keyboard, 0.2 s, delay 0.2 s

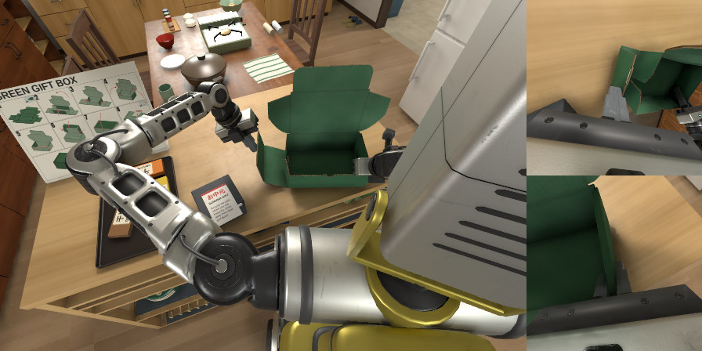R 280 628 463, 1 82 57, 100 0 -2, 9. L -60 556 503, 40 92 0, 92 -40 -1, 0. Base. Camera 662, -4 81 58, 100 5 0

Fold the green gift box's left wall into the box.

R> x9 L> d38 r12 w2 i2 j8
